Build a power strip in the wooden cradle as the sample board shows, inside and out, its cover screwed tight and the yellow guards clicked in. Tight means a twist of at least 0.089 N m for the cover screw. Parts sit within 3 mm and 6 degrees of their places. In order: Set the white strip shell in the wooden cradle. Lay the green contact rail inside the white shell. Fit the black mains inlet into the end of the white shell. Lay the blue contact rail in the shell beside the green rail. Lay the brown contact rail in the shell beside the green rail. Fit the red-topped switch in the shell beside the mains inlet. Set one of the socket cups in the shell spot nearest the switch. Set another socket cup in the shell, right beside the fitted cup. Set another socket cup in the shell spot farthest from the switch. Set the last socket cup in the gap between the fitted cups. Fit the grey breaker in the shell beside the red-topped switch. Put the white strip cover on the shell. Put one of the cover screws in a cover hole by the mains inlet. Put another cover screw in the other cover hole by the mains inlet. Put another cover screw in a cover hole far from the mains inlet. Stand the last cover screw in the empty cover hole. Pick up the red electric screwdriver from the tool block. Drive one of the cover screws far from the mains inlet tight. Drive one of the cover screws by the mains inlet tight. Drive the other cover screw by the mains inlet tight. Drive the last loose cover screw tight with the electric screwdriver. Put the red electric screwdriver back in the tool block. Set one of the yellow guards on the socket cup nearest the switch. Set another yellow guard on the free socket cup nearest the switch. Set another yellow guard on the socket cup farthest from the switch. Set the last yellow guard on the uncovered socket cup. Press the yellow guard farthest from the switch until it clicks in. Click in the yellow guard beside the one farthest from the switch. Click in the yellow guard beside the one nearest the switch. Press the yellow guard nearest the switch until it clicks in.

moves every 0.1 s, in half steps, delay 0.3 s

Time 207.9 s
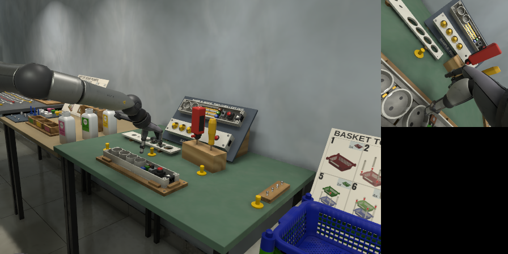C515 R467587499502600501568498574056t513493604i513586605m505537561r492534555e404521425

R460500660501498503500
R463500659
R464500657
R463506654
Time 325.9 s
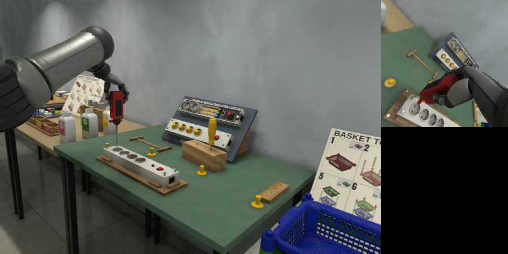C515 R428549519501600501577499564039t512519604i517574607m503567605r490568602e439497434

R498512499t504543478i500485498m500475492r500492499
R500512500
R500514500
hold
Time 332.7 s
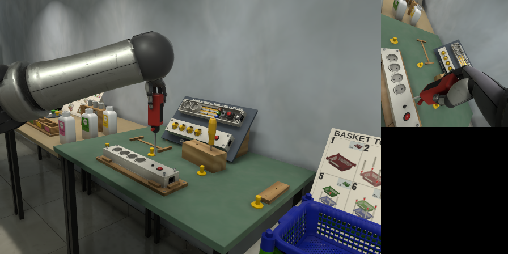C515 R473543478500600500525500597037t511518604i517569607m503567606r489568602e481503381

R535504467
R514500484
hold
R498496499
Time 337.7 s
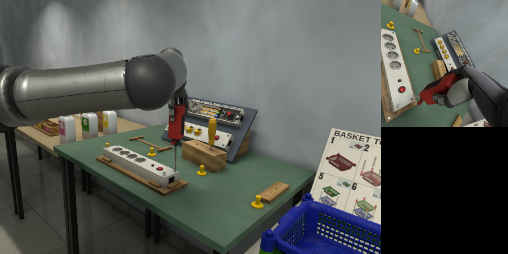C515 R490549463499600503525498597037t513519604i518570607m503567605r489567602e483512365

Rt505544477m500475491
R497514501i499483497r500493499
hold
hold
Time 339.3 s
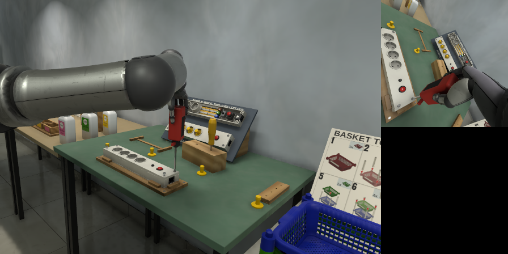C515 R490550463499600503525498597035t512519604i517568607m503567605r489566602e483512364

hold
hold
R502514501t510544477r500492499
hold
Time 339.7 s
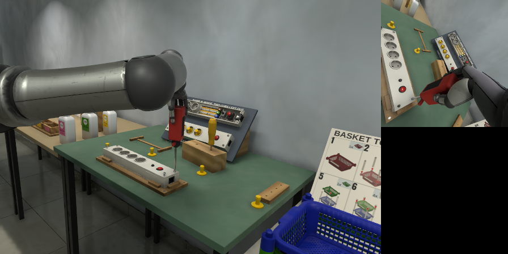C515 R490550463499600503525498597035t510519604i518567607m503567605r489568602e483512365

Rt518545477i499488498r499491499
Rt521545476r498491499
Rt524546476i498490498
hold
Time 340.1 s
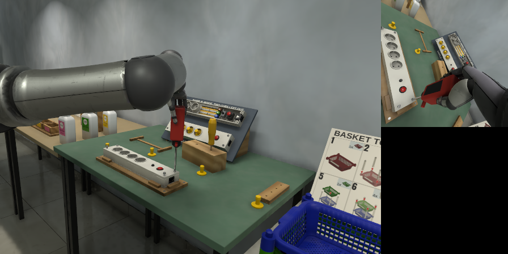C515 R489550463500600503524497597034t500519603i518563606m505567605r490572602e483512364

Rt524546475
R502512501497500501500
R503508499497484501500
R503504499499468502500
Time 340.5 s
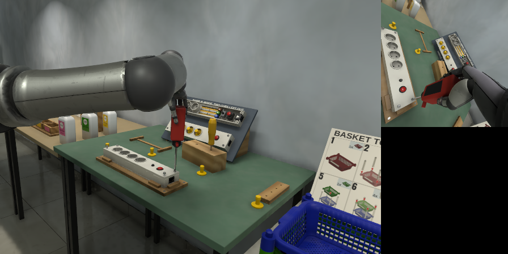C515 R489550463499600503523497597034t500519603i519563606m506567605r488572602e483512364

R503500499499458502500t523546474i498488498
R503498499499454502500
R500496500499454502500
R498496499499454502500t515546474i498484497r501492499
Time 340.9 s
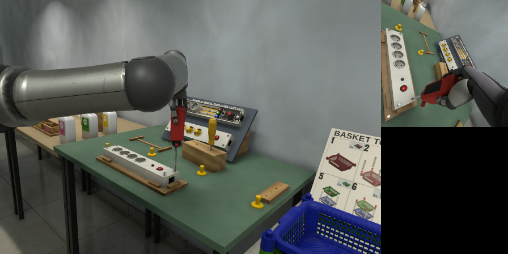C515 R490550462499600503514498599035t504518604i519564606m506567605r487571602e483512364

R498496499500456500500
R498496499502462501500t509544475i498482497
hold
R496496500502490501500t503543476i499481497m500476492r501500500
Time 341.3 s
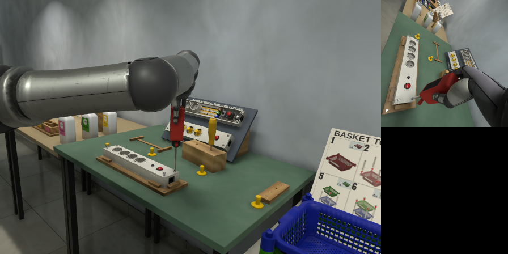C515 R491550462497600501485498599035t515519604i518568607m504567605r487567602e483512366

Rr501504501
Rt501543476m501477492
Rt500543477m502478492r502498500
Rr501492499
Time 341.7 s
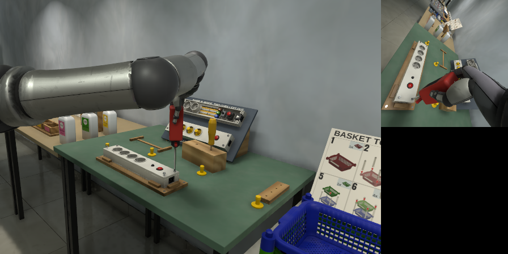C515 R491550462497600501468498595034t521520604i516568606m503565605r488563601e484512368

R498496499500500500500
R498494499500496500500t499543477i501481497r500502500
R498492499500494500500
R498490499500494500500
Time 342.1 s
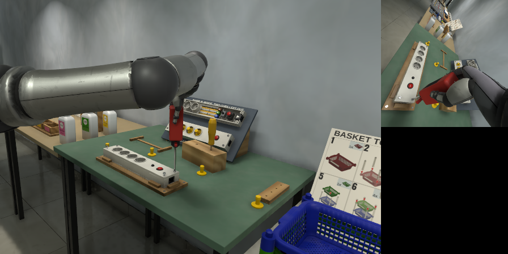C515 R490550462497600501468498595034t520520604i516568606m503565605r490564602e484512369

R498486499t498543477r500497500
R498486499501496498500r500494499
Rt498543477i501481497r500496500
Rt498543477r500501500
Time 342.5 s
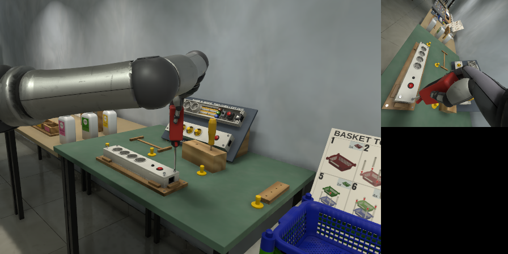C515 R491549462496600501465498594034t519520604i516568606m503565605r489565602e484512369

R496494500500498500500
hold
Rt499543477r501493499
hold
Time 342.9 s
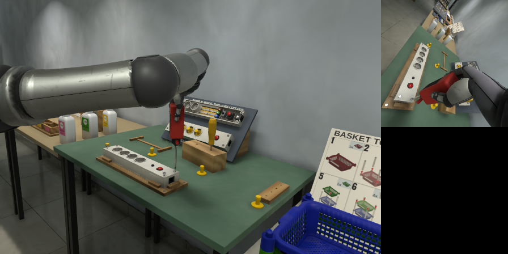C515 R491548462497600501464498593035t517519604i516568606m503565605r489564602e483511369

R493490492t499539482i501485498m501480494
R479474479t498534486i501489499m501482495r500494499
R466466465499500497500t498530489i501493500r500495499
R454478452t498528490i501495500m501481494
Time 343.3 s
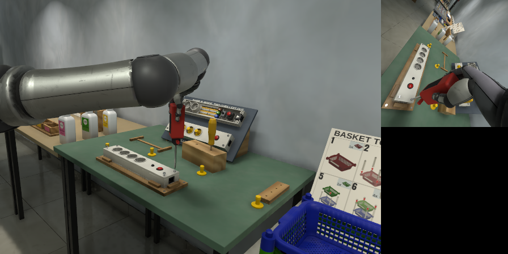C515 R491548462497600501463498593035t514519604i517568607m503566606r490566602e483511370

R455492453499500497500t498526491i501496500m501482495
R468500468t498525492i501497500r501495499
R485500484t498524493i500498500m501483495r501496499
hold
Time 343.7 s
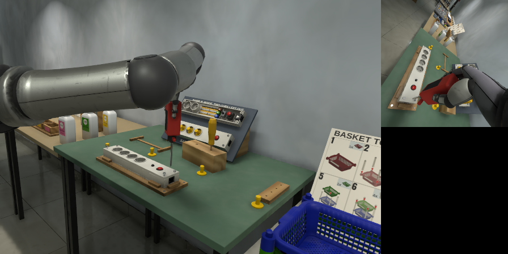C515 R486544457498600501463498593036t512518605i518568607m503566606r489566602e483512365

Rt499524493i500499500
hold
Rt500523494m500484496
hold
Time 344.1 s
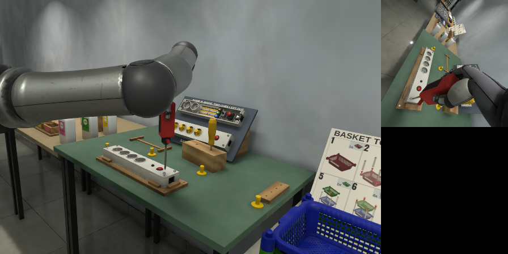C515 R483545453498600501463499593037t511518605i518568607m504566606r490566602e483514360

Ri500499500r500496500
hold
hold
R496498500
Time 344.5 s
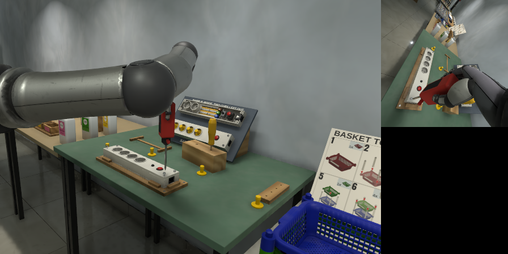C515 R483545453498600500463499593037t511518605i518569607m503566606r490566602e483514360

R494504499
R494510499
R496512500
R497514501
R497514501
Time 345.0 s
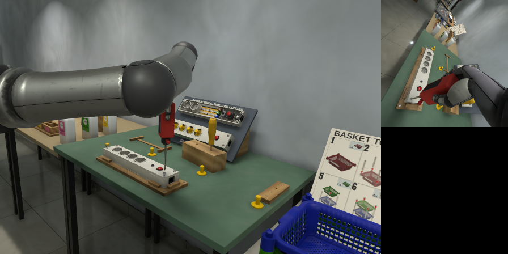C515 R483545453498600500463499593037t511518605i518569607m503566606r490567602e483514360

R498512499
R496514498
Rt501522494r500496499
R500512500
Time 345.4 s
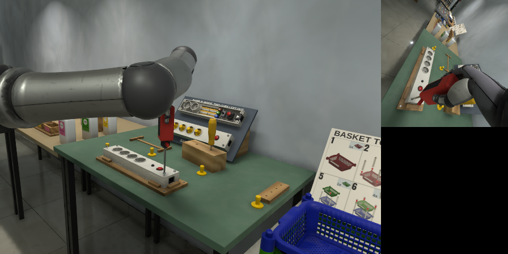C515 R482547453498600501463499593037t511518605i518569607m503567606r490567602e483514360

hold
R502512501
R500512500
R500512500
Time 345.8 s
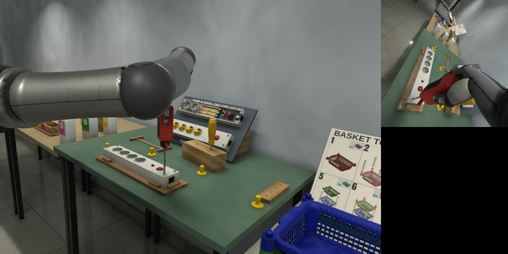C515 R482548453498600501463498593037t512518605i518569607m503566606r490566602e483514360

R500512500
R500514500
hold
hold
